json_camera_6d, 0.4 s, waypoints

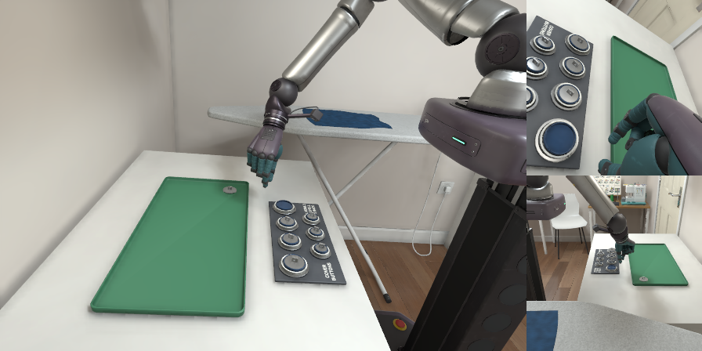R 12 12 783, -8 90 44, -34 39 -86, 10, tips 15 29 124, 15 64 125, 6 44 73, -10 40 66, -22 40 58. Camera 433, 8 -89 -44
{"arm": {"position": [0.012, 0.012, 0.783], "rotation": [0.936, 0.220, -0.275, -0.342, 0.386, -0.857], "gripper": 0.010, "thumb": [0.015, 0.029, 0.124], "index": [0.015, 0.064, 0.125], "middle": [0.006, 0.044, 0.073], "ring": [-0.010, 0.040, 0.066], "little": [-0.022, 0.040, 0.058]}}

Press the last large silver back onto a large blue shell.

{"arm": {"position": [-0.092, -0.002, 0.843], "rotation": [0.985, 0.141, -0.096, -0.148, 0.426, -0.892], "gripper": 0.010, "thumb": [0.015, 0.029, 0.124], "index": [0.015, 0.064, 0.125], "middle": [0.006, 0.044, 0.074], "ring": [-0.010, 0.040, 0.066], "little": [-0.021, 0.039, 0.060]}}
